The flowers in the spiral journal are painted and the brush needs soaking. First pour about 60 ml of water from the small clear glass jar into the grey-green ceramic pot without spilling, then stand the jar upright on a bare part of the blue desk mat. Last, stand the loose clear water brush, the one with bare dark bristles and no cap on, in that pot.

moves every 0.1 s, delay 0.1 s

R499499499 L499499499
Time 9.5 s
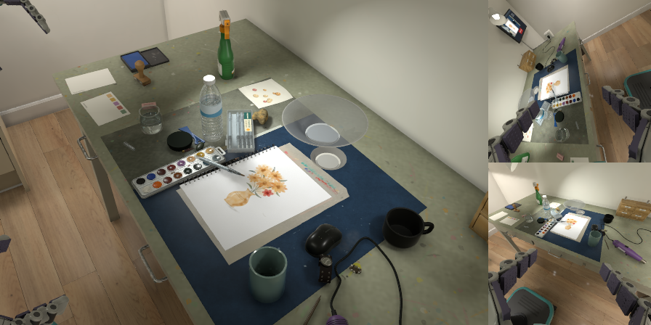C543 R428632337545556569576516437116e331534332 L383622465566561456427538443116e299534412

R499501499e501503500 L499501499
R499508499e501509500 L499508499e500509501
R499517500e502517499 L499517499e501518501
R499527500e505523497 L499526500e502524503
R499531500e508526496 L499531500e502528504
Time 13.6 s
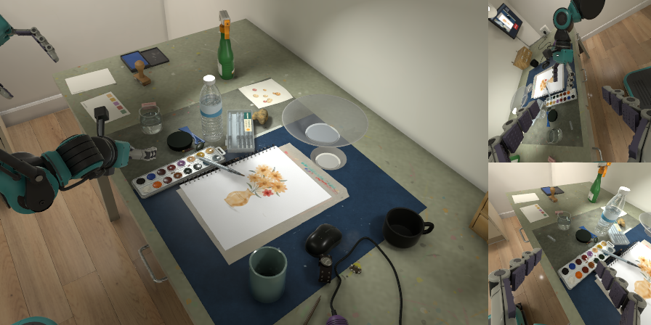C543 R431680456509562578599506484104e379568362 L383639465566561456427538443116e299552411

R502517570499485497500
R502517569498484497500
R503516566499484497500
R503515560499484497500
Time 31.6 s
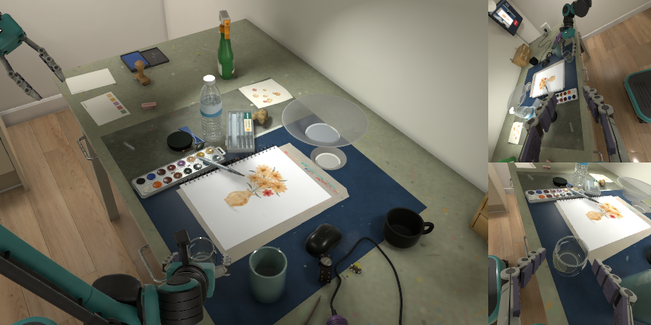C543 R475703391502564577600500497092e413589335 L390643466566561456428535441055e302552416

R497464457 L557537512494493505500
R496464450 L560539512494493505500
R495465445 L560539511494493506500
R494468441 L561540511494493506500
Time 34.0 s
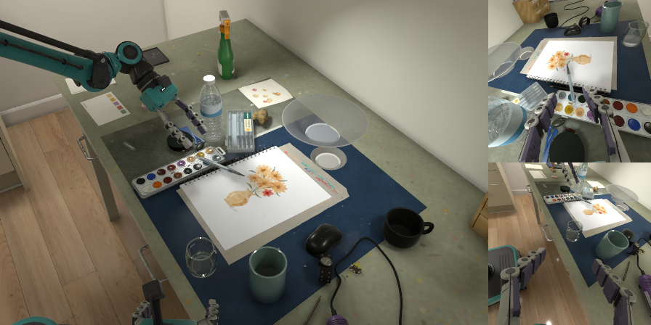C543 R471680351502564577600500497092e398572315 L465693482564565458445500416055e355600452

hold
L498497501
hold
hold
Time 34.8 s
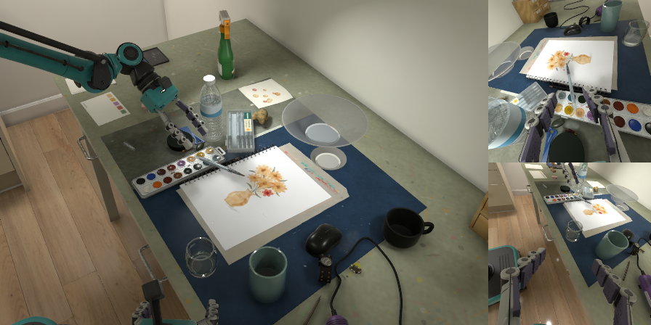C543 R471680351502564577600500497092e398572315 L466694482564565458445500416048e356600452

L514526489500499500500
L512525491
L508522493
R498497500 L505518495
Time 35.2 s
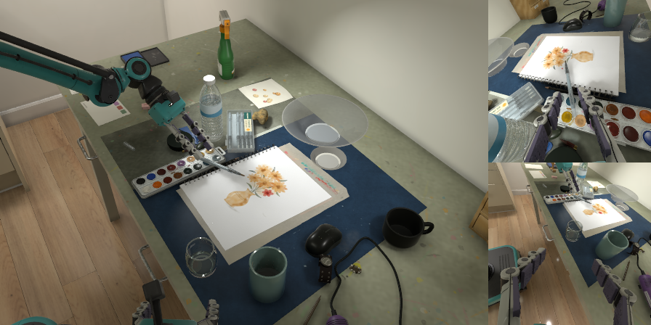C543 R471680351502564577600500497092e398572315 L470703478564565459446500416035e359606452

L503514497
L501511499
hold
L499503500
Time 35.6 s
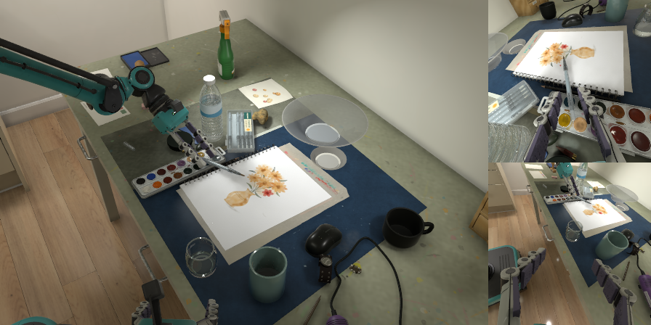C543 R471680351502564577600500497092e398572315 L472708477564565459446500416035e361611452

L499500500
hold
hold
L499499500500500499490
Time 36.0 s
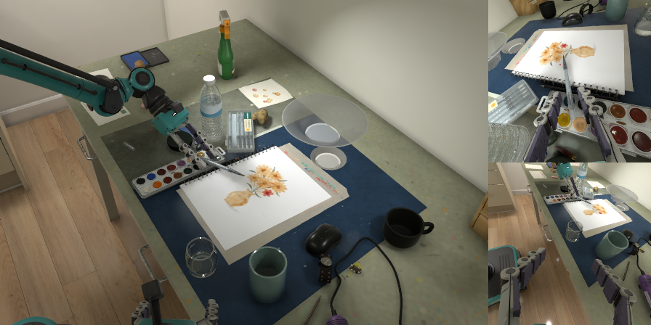C543 R471680351502564577600500497092e398572315 L472708477564565459446500416034e362611452

L499499500500500499490
L499499500500500500490
L500499500500500500484
hold
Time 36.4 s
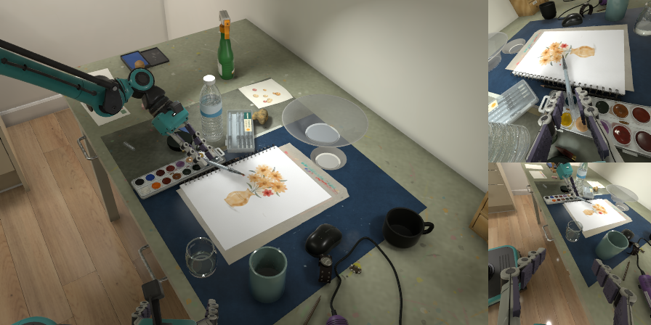C543 R471680351502564577600500497092e398572315 L472708477564564459446500416024e361611452

hold
hold
hold
hold
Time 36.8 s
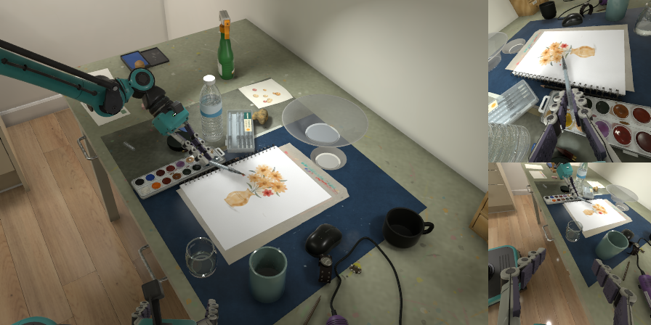C543 R471680351502564577600500497092e398572315 L472708477565564459446500416011e362612452

hold
L499494500
L499487500
L499475498502501499500
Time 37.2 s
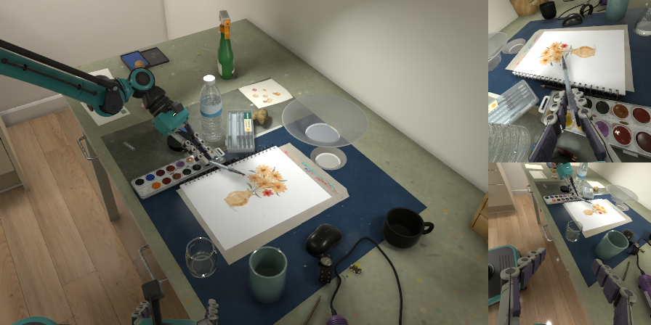C543 R471680351502564577600500497092e398572315 L472708477564564459446500416011e362612452

L500463496505504497500
L501456490510508493500
L504454483516513489500
L506457474522517486500
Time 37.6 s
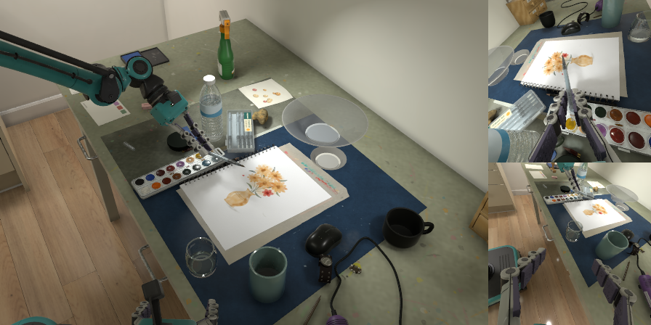C543 R471680351502564577600500497092e398572315 L472697476565565460442508419011e360604450

L509460466526519484500
L511463460529521484500
L512464456530522484500
L513465454531522484500
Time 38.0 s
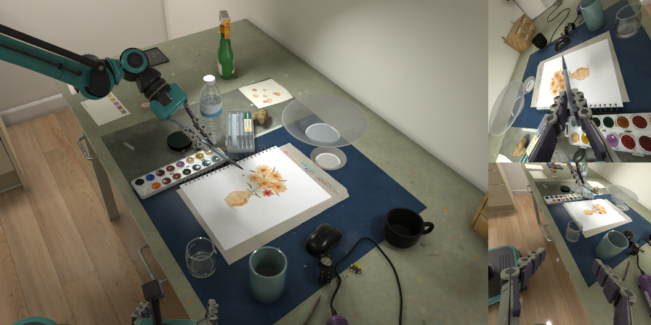C543 R471680351502564577600500497092e398572315 L476685465568564464431539439011e357592442

L513465452531523484500
L513466451532523484500
L513466450533523485500
L513466449533523485500
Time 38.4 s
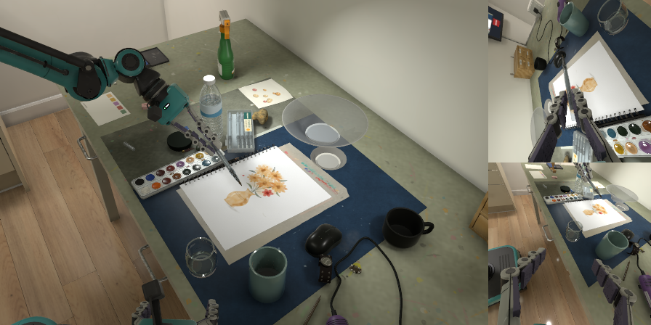C543 R471680351502564577600500497092e398572315 L480675450570564469429566476011e355583432

L514466448533523486500
L514467448534523487500
L514468449534523487500
L514470449534523488500
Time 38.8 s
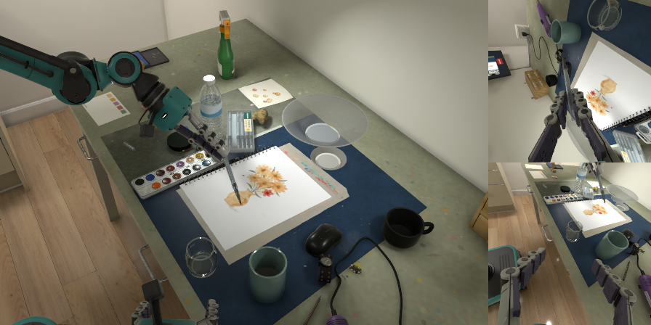C543 R471680351502564577600500497092e398572315 L485665433573564475439577520011e352575422

L514472449534523489500
L514474448535522490500
L514477448535522490500
L514480448535523490500
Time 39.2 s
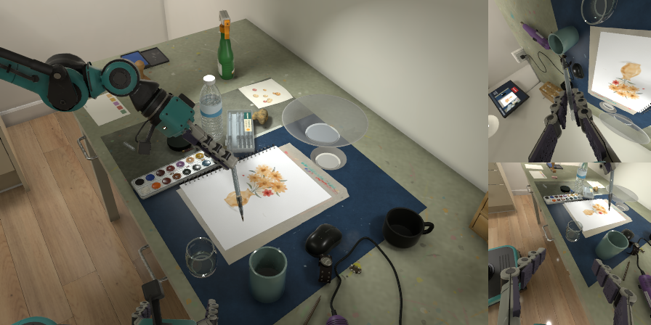C543 R471680351502564577600500497092e398572316 L490656417575564481458567561011e350571413

L514483448535523491500
L514488448535523492500
L514493448536522493500
L513499451534521494500
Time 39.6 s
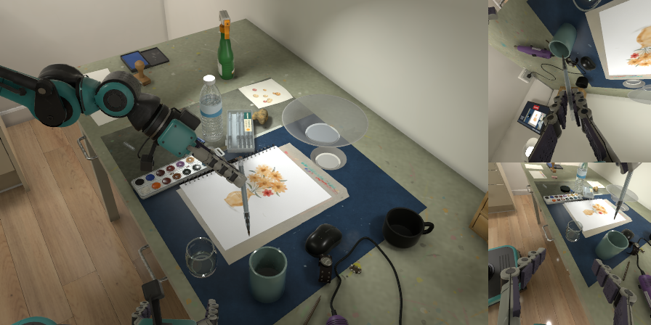C543 R471680351502564577600500497092e398572316 L495652401576563486483540590011e349570405

L512504456530518495500
L509507464525515496500
L506508473519512497500
L504506482512508498500
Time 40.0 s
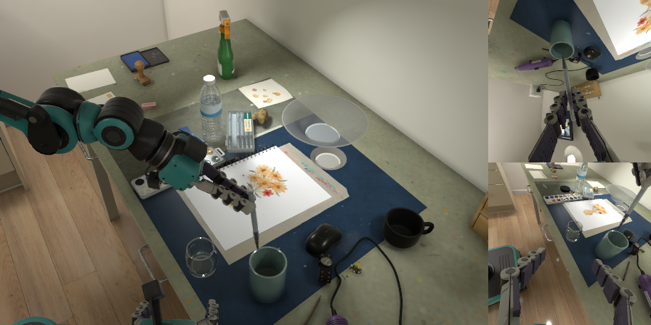C543 R471680351502564577600500497092e398572316 L499654387578563492504508600011e352572399

hold
hold
L499499499501500500500
hold
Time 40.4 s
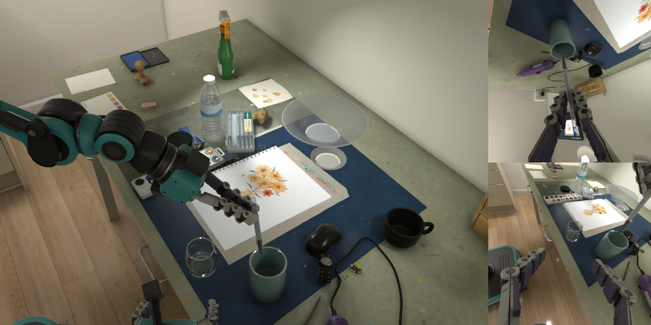C543 R471680351502564577600500497092e397572316 L500655383578562493509500600011e354574397

hold
hold
L498505501
L498514501
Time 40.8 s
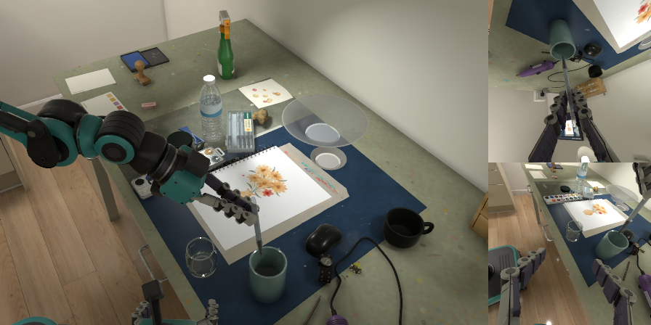C543 R471680351502564577600500497092e397572316 L500655383578562493509500600011e354574396

L498527501
L498537501
L498541501
L498540501
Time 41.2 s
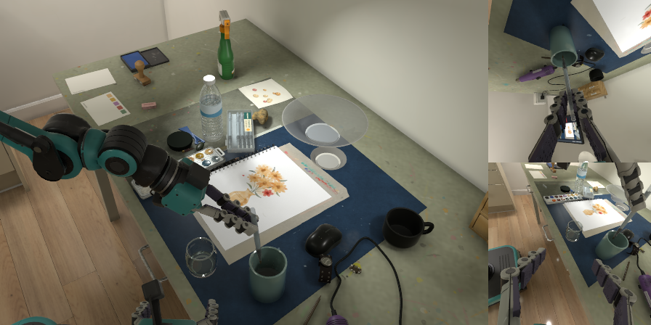C543 R471680351502564577600500497092e398572316 L500665383578562493509500600011e357577396

L498536501
L498531500
L498526500
L499522500
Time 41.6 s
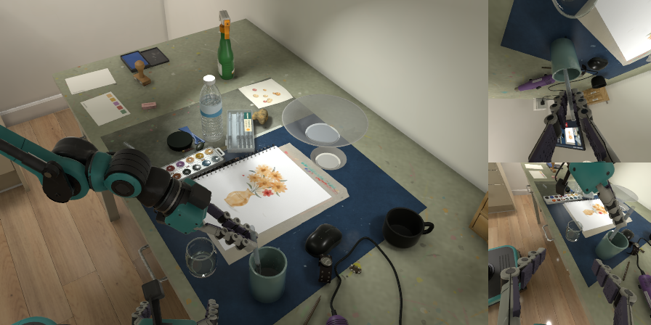C543 R471680351502564577600500497092e397572316 L500676384578562493509500600011e362582396

L499517500
L499513500
L498507500
hold
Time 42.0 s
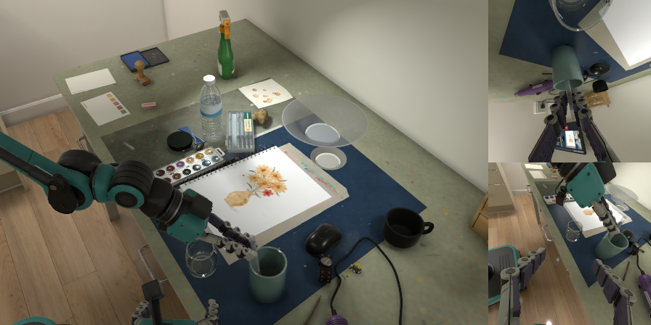C543 R471680351502564577600500497092e397572316 L500683383578562493509500600011e365586395

hold
hold
L499498501500500500539
hold
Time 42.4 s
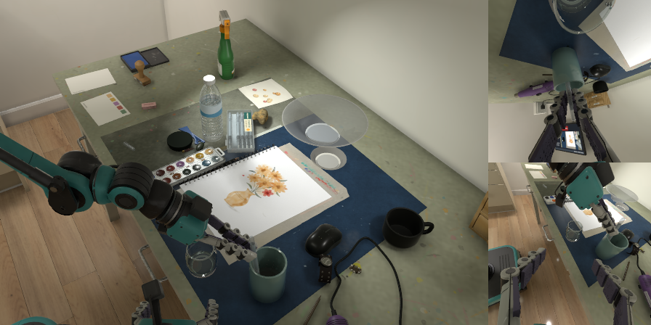C543 R471680351502564577600500497092e397572316 L499683383578562493509500600011e365587395

hold
hold
hold
hold
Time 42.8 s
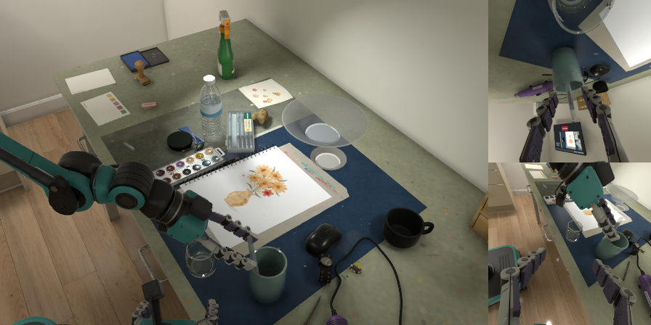C543 R471680351502564577600500497092e397572316 L500683384578562493509500600050e365587395

hold
hold
L498498500
L494495500
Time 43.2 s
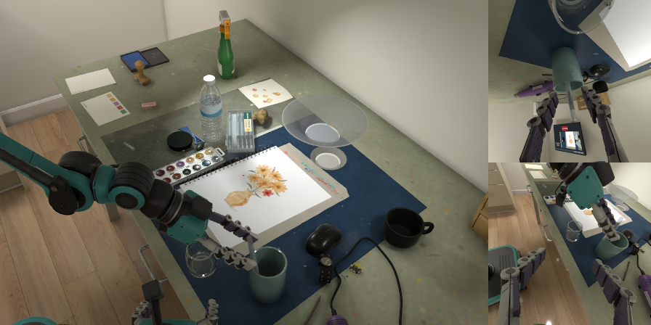C543 R471680351502564577600500497092e397572316 L500683384578562493509500600050e365587395

L489491501
L484485501
L480481502
L477476502
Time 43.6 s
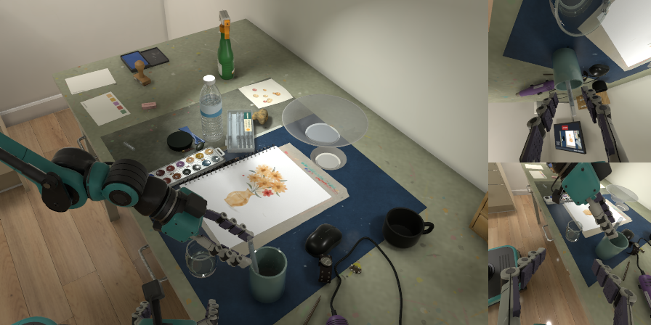C543 R471680351502564577600500497092e397572316 L497681384578562493509500600050e363584396

L475472502
L474466503
L474462503
L474459503
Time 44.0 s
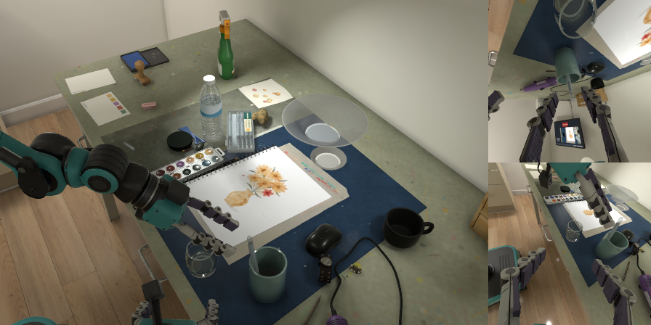C543 R471680351502564577600500497092e398572316 L489672384578562493509500600050e356576396

L475459502
L479465502
L483473501
L490483501
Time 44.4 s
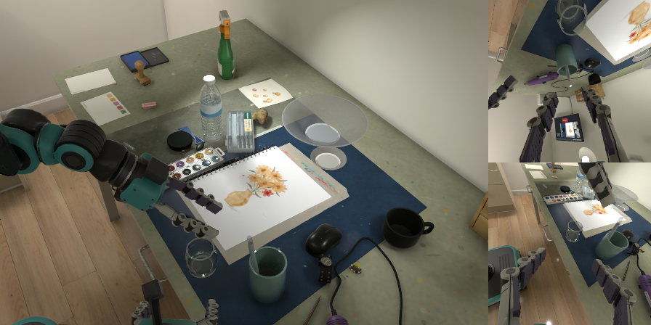C543 R471680351502564577600500497092e398572316 L482660385578563493509500600050e346567397

hold
hold
hold
hold
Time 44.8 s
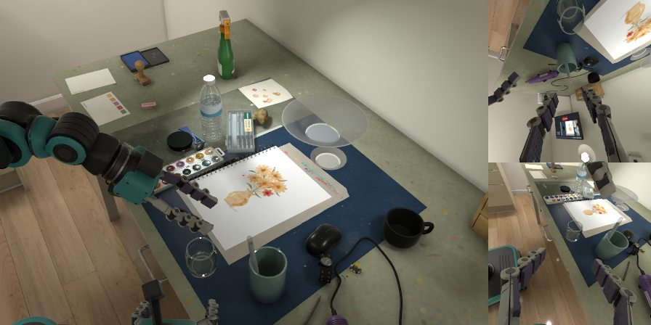C543 R471680351502564577600500497092e398572316 L480658385578563493509500600050e342565397

hold
hold
hold
hold
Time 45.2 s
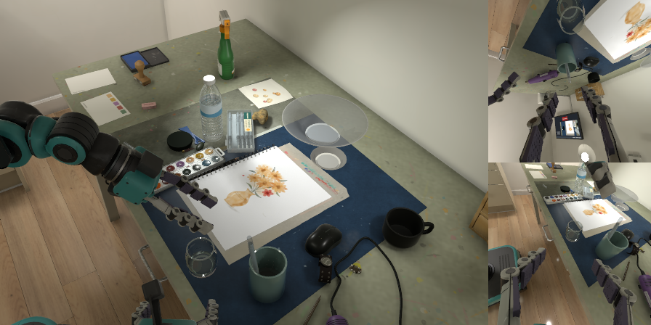C543 R471680351502564577600500497092e398572316 L480658385578562493509500600050e342565397

hold
hold
hold
hold
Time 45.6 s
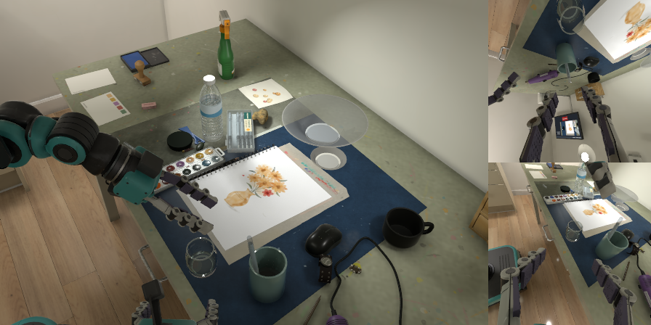C543 R471680351502564577600500497092e398572316 L480658385578562493509500600050e342565397

hold
hold
hold
hold
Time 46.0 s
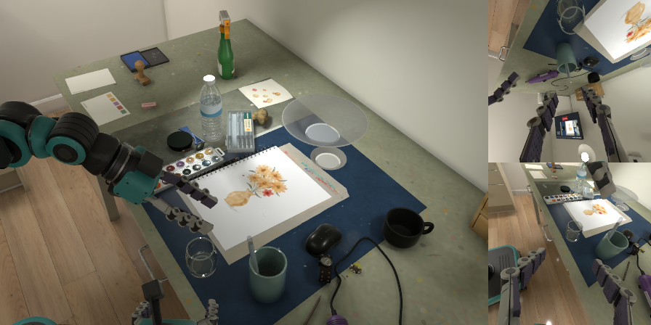C543 R471680351502564577600500497092e398572316 L480658385578562493509500600050e342565397

done
